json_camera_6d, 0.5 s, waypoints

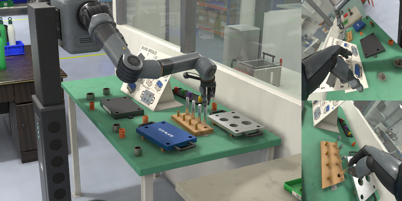R 249 10 2038, 0 94 33, 29 -32 90, 6, tips 16 37 123, 24 57 125, 6 60 124, -13 40 58. L -204 -282 2550, 0 95 32, -64 -24 73, 96, tips 17 13 122, 29 -106 123, 6 -107 125, -18 -107 121. Base. Camera 828, -1 -94 -33
{"right": {"position": [0.249, 0.010, 2.038], "rotation": [-0.958, -0.094, 0.273, 0.288, -0.321, 0.902], "gripper": 0.006, "thumb": [0.016, 0.037, 0.123], "index": [0.024, 0.057, 0.125], "middle": [0.006, 0.060, 0.124], "ring": [-0.013, 0.040, 0.058]}, "left": {"position": [-0.204, -0.282, 2.550], "rotation": [-0.767, 0.204, -0.608, -0.641, -0.241, 0.728], "gripper": 0.096, "thumb": [0.017, 0.013, 0.122], "index": [0.029, -0.106, 0.123], "middle": [0.006, -0.107, 0.125], "ring": [-0.018, -0.107, 0.121]}, "base": [0.000, 0.000, 0.000]}

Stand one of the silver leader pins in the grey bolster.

{"right": {"position": [0.179, -0.028, 2.056], "rotation": [-1.000, -0.010, 0.019, 0.021, -0.341, 0.940], "gripper": 0.000, "thumb": [0.020, 0.062, 0.113], "index": [0.023, 0.043, 0.120], "middle": [0.006, 0.047, 0.118], "ring": [-0.013, 0.043, 0.056]}, "left": {"position": [-0.205, -0.282, 2.550], "rotation": [-0.767, 0.205, -0.608, -0.641, -0.241, 0.728], "gripper": 0.096, "thumb": [0.017, 0.013, 0.122], "index": [0.029, -0.106, 0.123], "middle": [0.006, -0.107, 0.125], "ring": [-0.018, -0.107, 0.121]}, "base": [0.000, 0.000, 0.000]}
